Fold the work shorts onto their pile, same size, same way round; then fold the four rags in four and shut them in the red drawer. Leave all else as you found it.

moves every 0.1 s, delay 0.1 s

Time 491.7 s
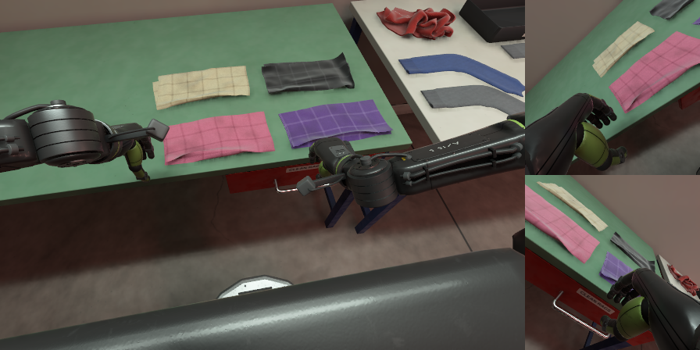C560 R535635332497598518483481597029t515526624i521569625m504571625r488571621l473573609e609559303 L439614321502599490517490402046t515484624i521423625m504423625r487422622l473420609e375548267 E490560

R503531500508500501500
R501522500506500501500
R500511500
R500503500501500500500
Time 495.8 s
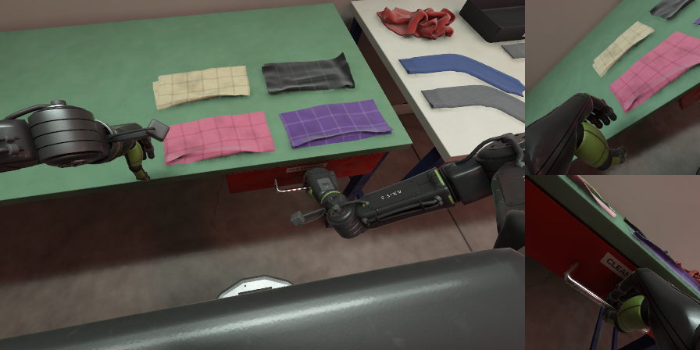C560 R535670338495595531483469594002t515536625i521554626m504552626r488557621l472555610e599583303 L439614321502599490517490402046t515484624i521423625m504423625r487422622l473420609e375548267 E490560

Rt502521492i499487495m500495497
Rt503528487i498483493m500493496r500495498
Rr501494497
Ri499483493m501494497r501493497l501497499
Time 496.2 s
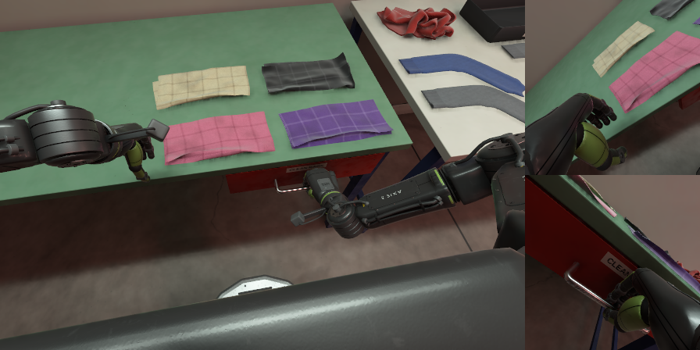C560 R535671337495595530483469594000t515539624i518552626m504550625r487552623l472555610e599583302 L439614321502599490517490402046t515484624i521423625m504423625r487422622l473420609e375548267 E490560

Rt504526488i502483493r501495497
R501498498500501501500r501494497
R501498495l500497499
R500497492
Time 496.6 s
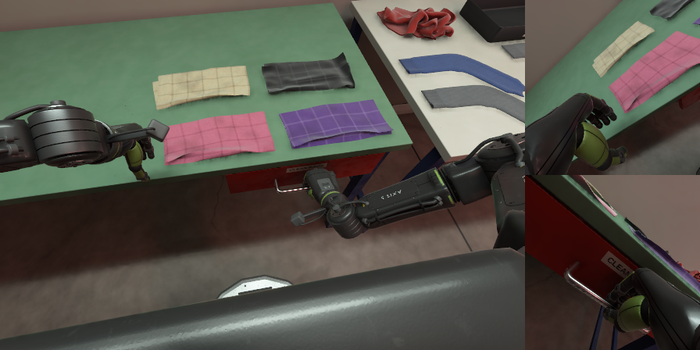C560 R536671337495595531483469594000t517539624i526551626m505549624r487551622l473554609e599583302 L439614321502599490517490402046t515484624i521423625m504423625r487422622l473420609e375548267 E490560

R500497491t501527488i493485493m500497499
R500497492
R500497494
hold
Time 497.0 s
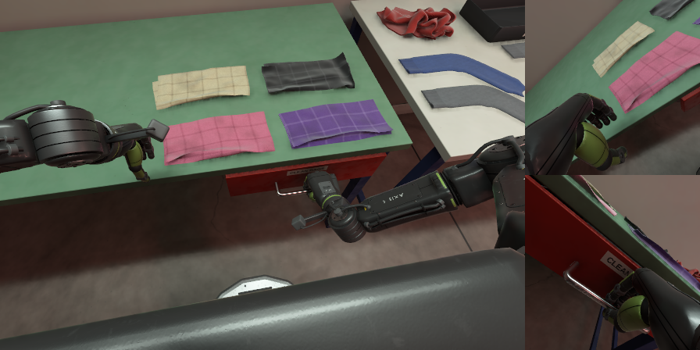C560 R536671335495595530483469594000t516539624i523551626m505549625r487551622l473554609e600583301 L439614321502599490517490402046t515484624i521423625m504423625r487422622l473420609e375548267 E490560

R500497498
hold
R500497498
R501497494r502494497
R502498489e501500499
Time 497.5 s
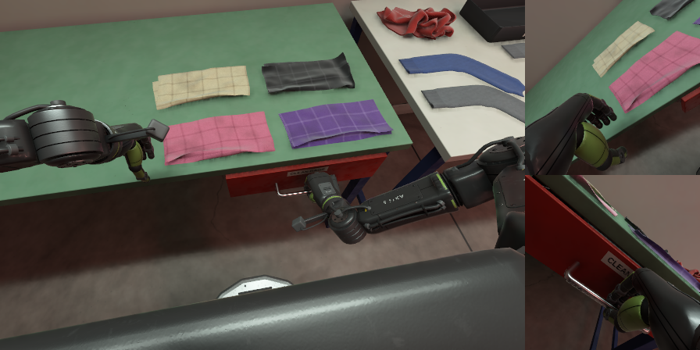C560 R536671334495595530483469594000t516539624i522551626m504549625r487551622l472555609e600583301 L439614321502599490518490402046t515484624i521423625m504423625r487422622l473420609e375548267 E490560

R503498482e502501498
R504498478
R504498475
R504498476
